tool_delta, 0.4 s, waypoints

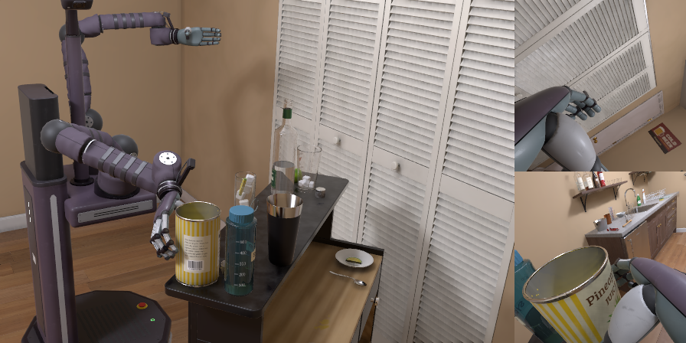R -122 652 1248, 67 59 -45, -54 -3 -84, 114, tips 15 -35 131, 21 120 134, 4 120 134, -12 121 129, -29 120 112. L -204 285 2322, 46 -10 -88, -89 4 -46, 114, tips 15 24 137, 21 -109 141, 4 -109 141, -13 -110 136, -28 -111 118. Camera 742, 2 35 94, 100 -5 0

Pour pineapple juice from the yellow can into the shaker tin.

R541500415501502501500t500498499i500502499m500502499r500502499l499504497 L500500499500500500500
